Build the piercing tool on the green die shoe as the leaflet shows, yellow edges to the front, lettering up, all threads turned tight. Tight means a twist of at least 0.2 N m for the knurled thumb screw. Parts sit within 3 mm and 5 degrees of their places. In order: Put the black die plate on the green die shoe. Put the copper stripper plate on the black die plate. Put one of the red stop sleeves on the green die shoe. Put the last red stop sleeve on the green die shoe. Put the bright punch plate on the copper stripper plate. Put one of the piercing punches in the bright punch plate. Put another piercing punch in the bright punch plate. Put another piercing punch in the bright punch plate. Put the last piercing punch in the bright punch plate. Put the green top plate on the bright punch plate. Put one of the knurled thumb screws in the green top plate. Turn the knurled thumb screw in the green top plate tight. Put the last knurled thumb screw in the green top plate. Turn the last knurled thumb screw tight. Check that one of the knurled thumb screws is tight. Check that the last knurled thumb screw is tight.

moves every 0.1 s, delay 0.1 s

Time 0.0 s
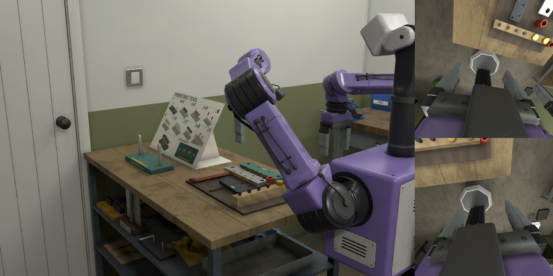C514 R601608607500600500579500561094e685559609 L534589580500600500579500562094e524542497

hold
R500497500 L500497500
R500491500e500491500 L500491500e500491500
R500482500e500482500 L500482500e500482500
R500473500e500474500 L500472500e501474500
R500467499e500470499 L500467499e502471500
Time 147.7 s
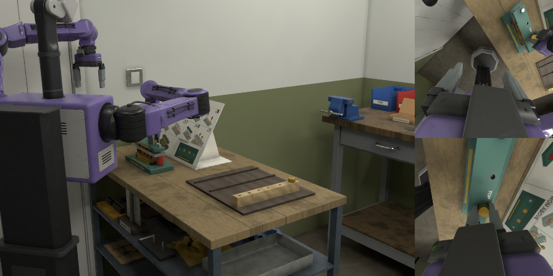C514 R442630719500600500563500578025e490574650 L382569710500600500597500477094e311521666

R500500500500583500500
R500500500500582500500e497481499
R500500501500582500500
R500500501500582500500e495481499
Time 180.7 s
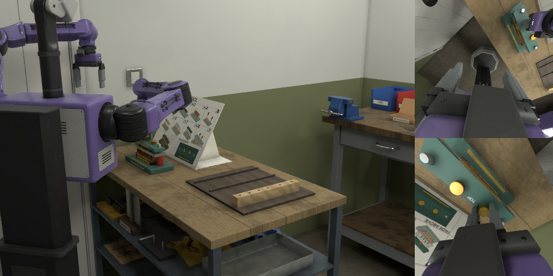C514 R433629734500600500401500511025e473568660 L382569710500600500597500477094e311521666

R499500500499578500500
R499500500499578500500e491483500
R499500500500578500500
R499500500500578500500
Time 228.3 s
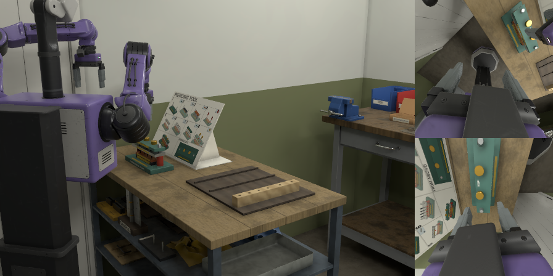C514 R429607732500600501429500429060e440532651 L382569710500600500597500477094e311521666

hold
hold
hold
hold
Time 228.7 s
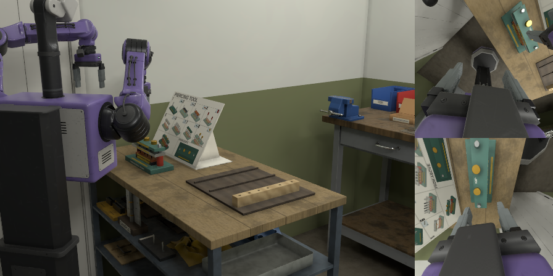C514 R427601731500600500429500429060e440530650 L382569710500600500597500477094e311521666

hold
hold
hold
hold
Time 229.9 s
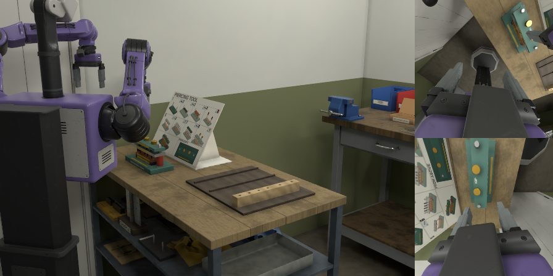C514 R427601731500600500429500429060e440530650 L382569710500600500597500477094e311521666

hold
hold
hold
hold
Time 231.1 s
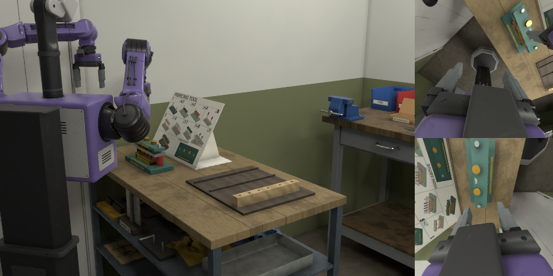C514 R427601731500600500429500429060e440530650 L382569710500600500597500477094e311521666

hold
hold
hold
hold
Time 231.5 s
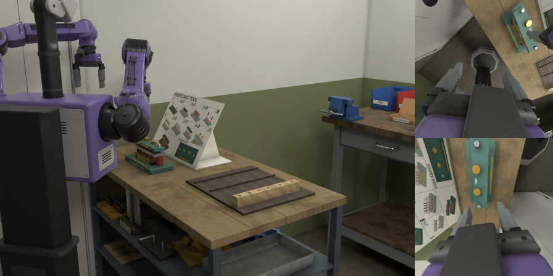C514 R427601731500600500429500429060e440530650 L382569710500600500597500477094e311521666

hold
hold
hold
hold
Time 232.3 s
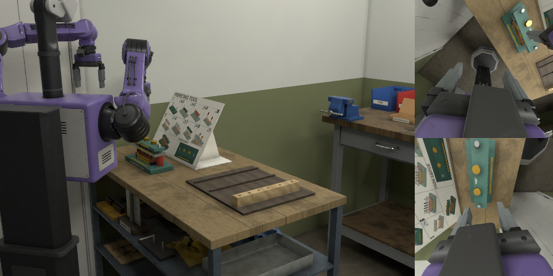C514 R427601731500600500429500429060e440530650 L382569710500600500597500477094e311521666

hold
hold
hold
hold
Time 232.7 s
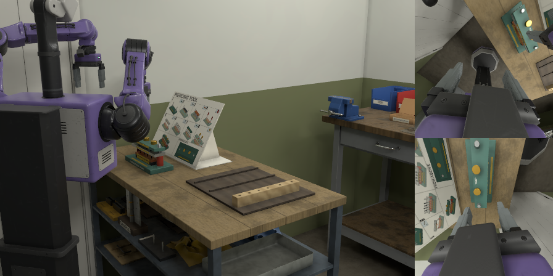C514 R427601731500600500429500429060e440530650 L382569710500600500597500477094e311521666

hold
hold
hold
R501502499500491500477
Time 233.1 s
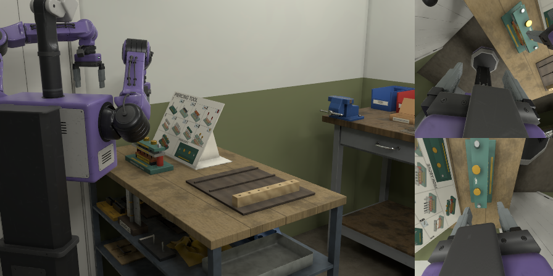C514 R427601731500600500429500429060e440530650 L382569710500600500597500477094e311521666

R502504498500481500500
R505508496500465500500
R507510494500452500500
R509512493500442500500
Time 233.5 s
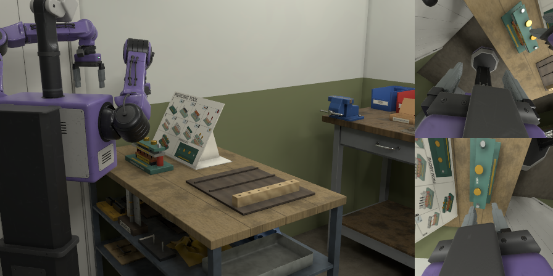C514 R427602731500600500442500419037e441530650 L382569710500600500597500477094e311521666

R509513493500437500500e528503500
R509514493500435500500e531505500
R509514493500434500500e532507501
R509514493500434500500e531508500
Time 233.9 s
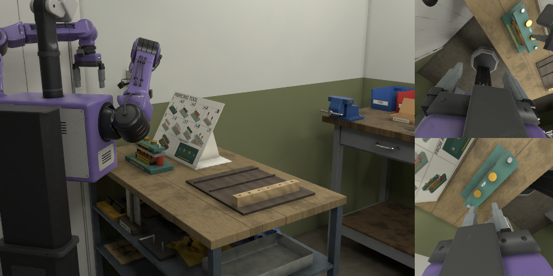C514 R430606729500600500502500400037e449531650 L382569710500600500597500477094e311521666

R509514493500434500500e531510500
R508514492500434500500e530512500
R508514492500434500500e530513500
R509514493500434500500e530515500
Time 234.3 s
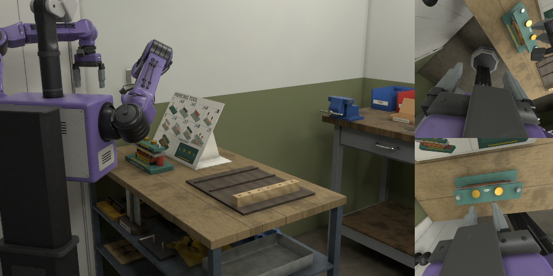C514 R433610727500600500560500420037e459534650 L382569710500600500597500477094e311521666

R509514493500434500500e530516500
R509514493500434500500e529518500
R509514492500434500500e528519500
R509514492500434500500e528521499
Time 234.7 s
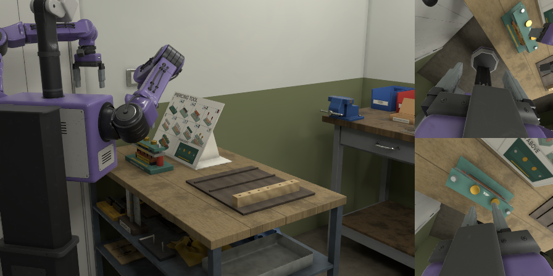C514 R436615724500600500599500488037e468538650 L382569710500600500597500477094e311521666

R509514493500434500500e527522499
R509514493500434500500e525523499
R509514493500434500500e524523498
R509514492500435500500e522523498
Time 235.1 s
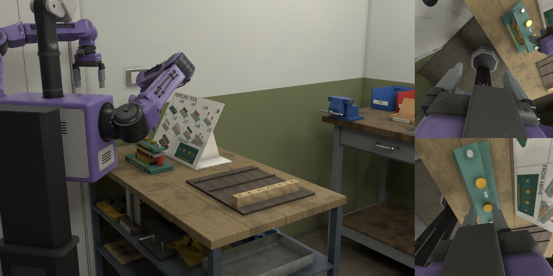C514 R439620722500600500583500556037e477545650 L382569710500600500597500477094e311521666

R509513493500438500500e520522497
R508511494500448500500e516519497
R506509496500460500500e512515498
R504505497500475500500
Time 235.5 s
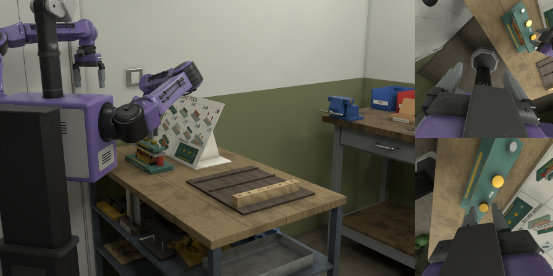C514 R441624720500600500529500596037e483552649 L382569710500600500597500477094e311521666

R501503498
hold
hold
hold
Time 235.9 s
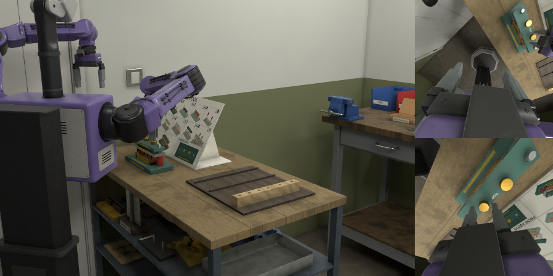C514 R442625719500600500508500600037e485554649 L382569710500600500597500477094e311521666

hold
R500505500500500500496
R500510500
R500514500
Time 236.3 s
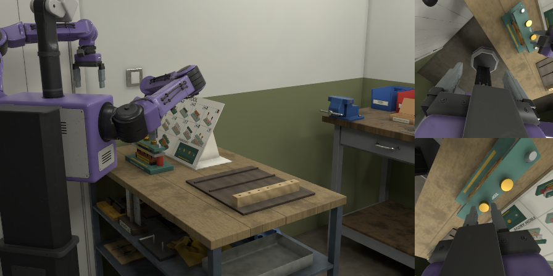C514 R442626719500600500508500600033e485554649 L382569710500600500597500477094e311521666

R500514500
R500510500
hold
hold
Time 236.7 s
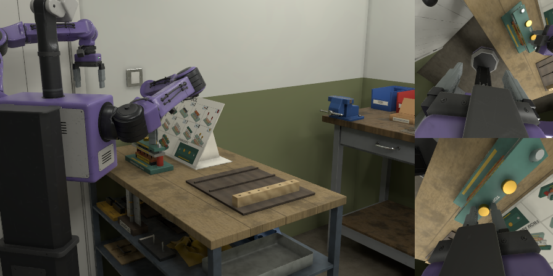C514 R442630719500600500508500600033e485556649 L382569710500600500597500477094e311521666

hold
hold
R500500500501500500467
hold
hold
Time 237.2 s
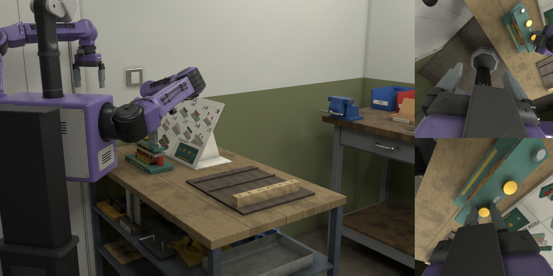C514 R442630719500600500508500600025e485556649 L382569710500600500597500477094e311521666

hold
R500500500500504500500
R500500500500511500500
R500500500500514500500
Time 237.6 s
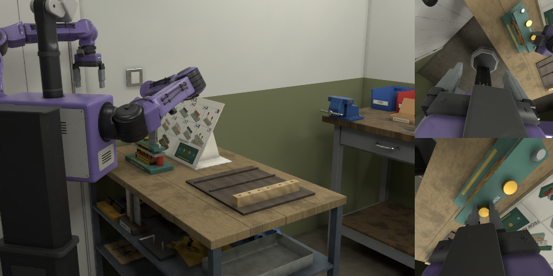C514 R442630719500600500508500600025e485556649 L382569710500600500597500477094e311521666

R500500500500512500500
hold
hold
hold
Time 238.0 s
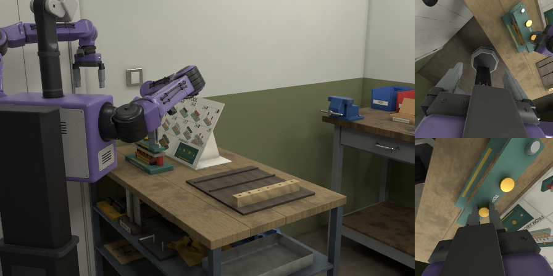C514 R442630719500600500519500598025e484555649 L382569710500600500597500477094e311521666

hold
hold
R500500500500508500500
R500500500500514500500e499499500
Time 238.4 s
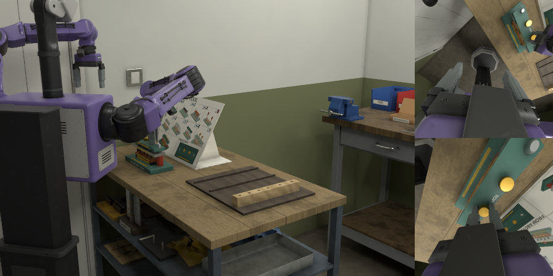C514 R442630719500600500520500598025e484555649 L382569710500600500597500477094e311521666

R500500500500514500500
hold
hold
hold
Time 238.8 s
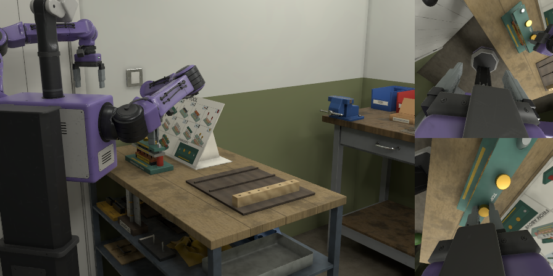C514 R442630719500600500531500595025e484554649 L382569710500600500597500477094e311521666

hold
hold
R500500500500501500512
hold
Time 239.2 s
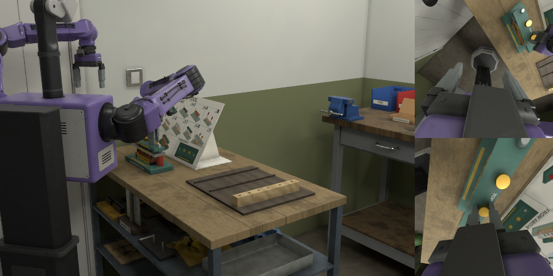C514 R442630719500600500532500595025e484554649 L382569710500600500597500477094e311521666

hold
R500500500500501500500
R500494500
R500484500
R497477504500502500500
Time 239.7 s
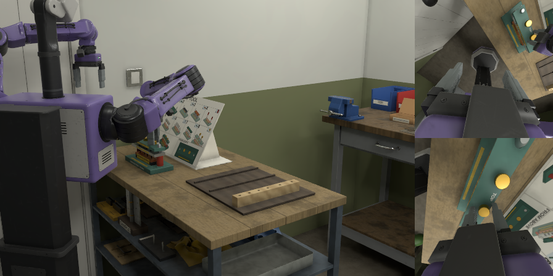C514 R442630719500600500533500594037e484554649 L382569710500600500597500477094e311521666

R491476512500504500500
R484482524500508500500
R476489536500512500500
R474498539500513500500
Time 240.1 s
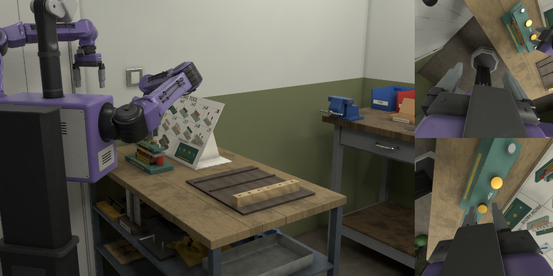C514 R440623722500600500536500593037e481551650 L382569710500600500597500477094e311521666

R478506533500511500500
R485509522
R493507511501504500500
hold
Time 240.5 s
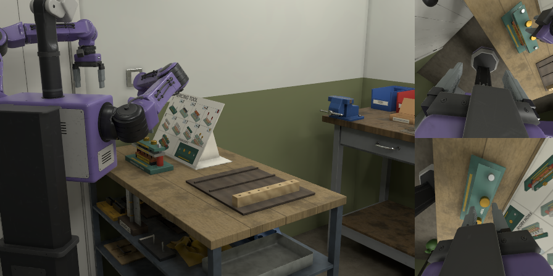C514 R434623732500600500547500588037e469554658 L382569711500600500597500477094e311521666

hold
hold
hold
R499506500500500500496e502506502
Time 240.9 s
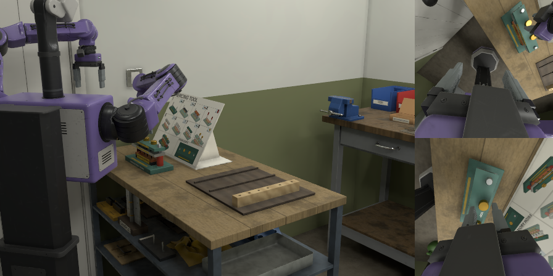C514 R433624734500600500549499587037e468554659 L382569710500600500597500477094e311521666

R499511499
R499516499
R500516500
R500512500
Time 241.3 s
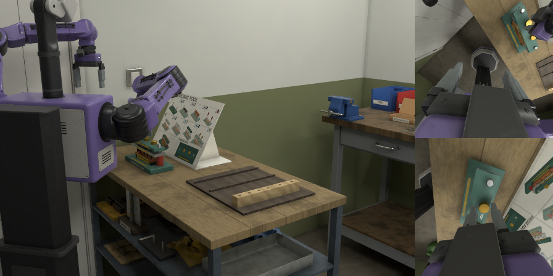C514 R432627734500600500549500587033e468556659 L382569710500600500597500477094e311521666

hold
R499503500
hold
hold
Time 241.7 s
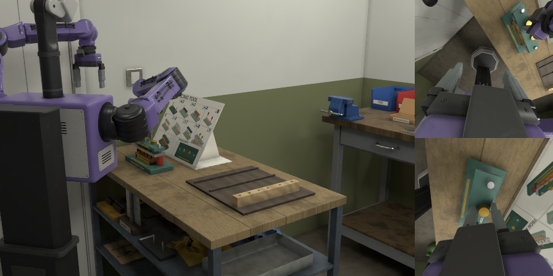C514 R432630734500600500549500587033e468557660 L382569710500600500597500477094e311521666

hold
R500500500500500500467
hold
hold
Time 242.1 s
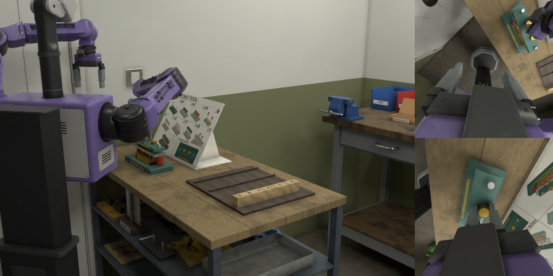C514 R432630734500600500549500587025e468557660 L382569710500600500597500477094e311521666

hold
R500500500500501500500
R500500500500508500500
R500500500500514500500
R500500500500514500500
hold
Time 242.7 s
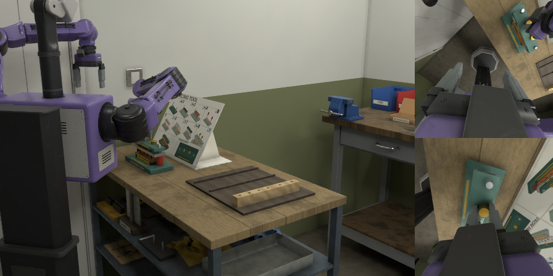C514 R432630734500600500553500585025e468557660 L382569710500600500597500477094e311521666

hold
hold
hold
R500499500500501500535
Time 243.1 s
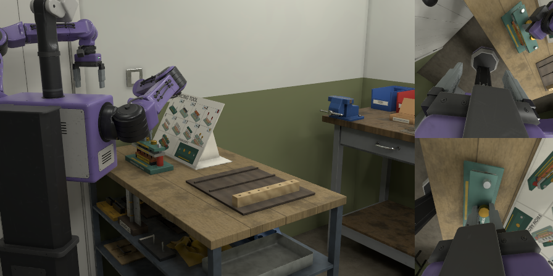C514 R432630734500600500559500581025e468557660 L382569710500600500597500477094e311521666

hold
hold
R500500500
R500498500
R500488500
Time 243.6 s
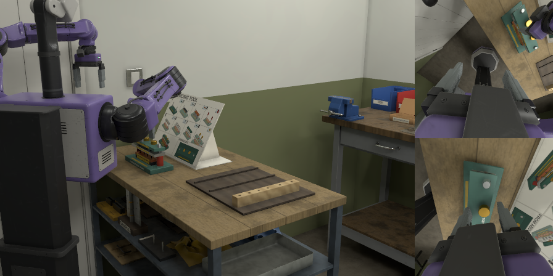C514 R432630734500600500560500580060e467556660 L382569710500600500597500477094e311521666

R499474499
R492455495e499480492
R482440489e495472489
R467437480e491468488
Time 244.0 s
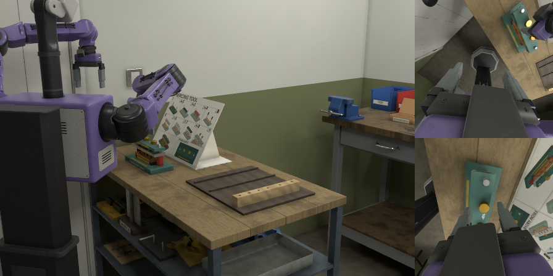C514 R432624734500600500560500580060e467553659 L382569711500600500597500477094e311521666

R456442473
R455454473
R463467478
R476480486
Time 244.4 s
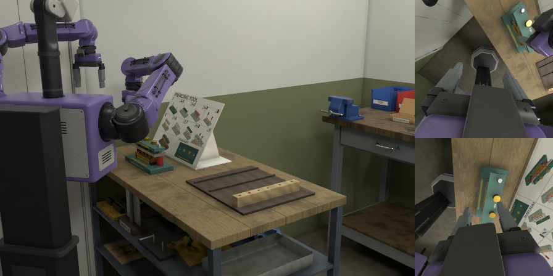C514 R421606727500600500560500580060e464543655 L382569710500600500597500477094e311521666

hold
hold
hold
hold
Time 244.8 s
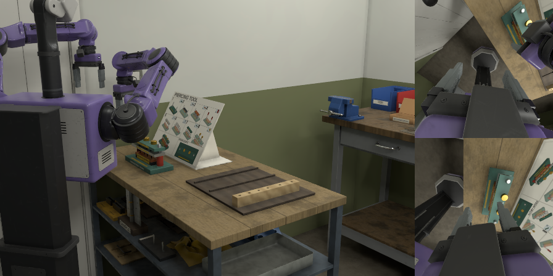C514 R415601723500600500560500580060e461540654 L382569710500600500597500477094e311521666

hold
hold
hold
hold
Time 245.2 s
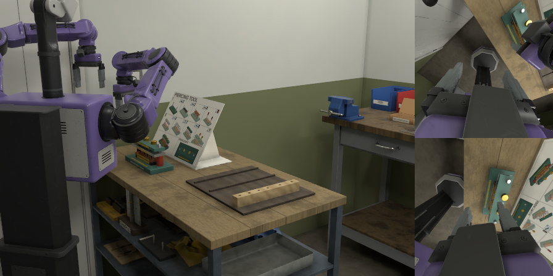C514 R415601723500600500560500580060e461540654 L382569710500600500597500477094e311521666

hold
hold
hold
hold
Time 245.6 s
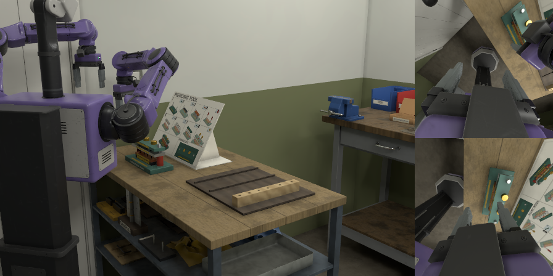C514 R415601723500600500560500580060e461540654 L382569710500600500597500477094e311521666

done
